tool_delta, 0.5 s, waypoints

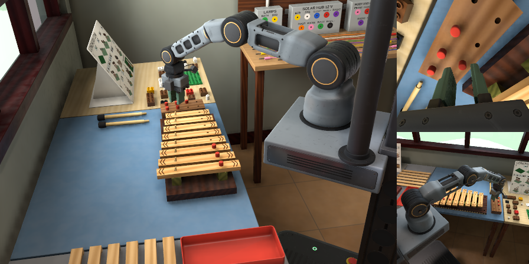R -122 725 1466, 0 100 1, 81 0 -58, 26. Base. Camera 805, -3 52 86, 100 5 0

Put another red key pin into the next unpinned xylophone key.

R500499529499499500500
